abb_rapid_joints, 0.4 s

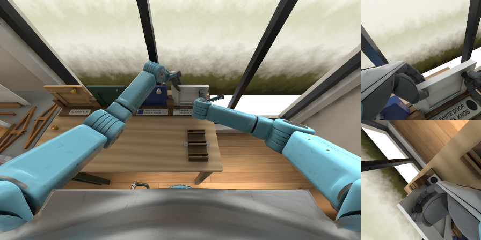R joints 54 21 -78 87 -1 -72 -110, 609 -116 163, 100 0 1, 1 -18 -98, 26, tips 14 26 124, 24 67 125, 6 68 125. L joints 55 1 -37 58 28 -57 39, 646 6 171, 0 -42 -91, -100 0 0, 13, tips 15 -33 124, 24 -60 125, 6 -61 125. Torso joints 387. Base. Head 0 56. Camera 114 0 631, 56 0 -83, 0 -100 0
T_ROB_R: MoveAbsJ [54.0,20.7,-77.7,87.3,-0.8,-72.4,-109.9], vmax, fine, tool0;
T_ROB_R: g_MoveTo 26.3;
T_ROB_R: Set_thumb [14.5,26.3,123.8];
T_ROB_R: Set_index [23.7,67.3,125.0];
T_ROB_R: Set_middle [6.5,67.9,125.0];
T_ROB_L: MoveAbsJ [54.9,1.2,-36.5,58.0,28.0,-57.3,39.0], vmax, fine, tool0;
T_ROB_L: g_MoveTo 13.0;
T_ROB_L: Set_thumb [15.4,-32.7,123.9];
T_ROB_L: Set_index [24.1,-60.5,124.9];
T_ROB_L: Set_middle [6.4,-60.8,124.9];
Set_torso [387.1];
Set_base [0.0,0.0,0.0];
Set_head [0.0,56.0];

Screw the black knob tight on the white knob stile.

T_ROB_R: MoveAbsJ [59.6,5.2,-96.9,64.7,-10.2,-94.0,-133.8], vmax, fine, tool0;
T_ROB_R: g_MoveTo 27.6;
T_ROB_R: Set_thumb [14.5,25.8,123.8];
T_ROB_R: Set_index [23.6,68.1,125.0];
T_ROB_R: Set_middle [6.5,68.4,125.0];
T_ROB_L: MoveAbsJ [54.9,1.2,-36.5,57.8,28.1,-57.2,38.9], vmax, fine, tool0;
T_ROB_L: g_MoveTo 0.2;
T_ROB_L: Set_thumb [18.1,-58.8,113.5];
T_ROB_L: Set_index [21.4,-45.8,119.1];
T_ROB_L: Set_middle [5.5,-47.9,119.0];
Set_base [0.0,0.1,0.0];
